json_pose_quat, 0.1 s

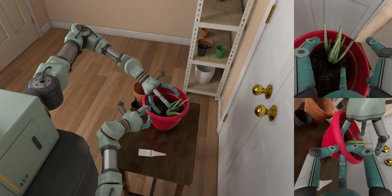R 353 404 814, 40 83 -38, 88 -24 41, 19, tips 0 -19 145, 16 9 145, -14 7 145. L 434 471 832, 80 -34 -49, 11 -72 68, 126, tips 0 71 147, 61 -36 147, -62 -35 147. Camera 503 -182 1564, -17 66 -73, 97 25 0
{"right": {"position": [0.353, 0.404, 0.814], "rotation": [0.180, -0.584, -0.590, -0.528], "gripper": 0.019, "thumb": [0.000, -0.019, 0.145], "index": [0.016, 0.009, 0.145], "middle": [-0.014, 0.007, 0.145]}, "left": {"position": [0.434, 0.471, 0.832], "rotation": [0.307, 0.836, 0.211, 0.403], "gripper": 0.126, "thumb": [0.000, 0.071, 0.147], "index": [0.061, -0.036, 0.147], "middle": [-0.062, -0.035, 0.147]}}

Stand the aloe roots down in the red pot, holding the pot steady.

{"right": {"rotation": [0.178, -0.584, -0.590, -0.527], "gripper": 0.004, "thumb": [0.001, -0.013, 0.143], "index": [0.001, -0.001, 0.137], "middle": [0.000, 0.008, 0.139]}, "left": {"position": [0.426, 0.470, 0.857], "index": [0.062, -0.036, 0.147]}}
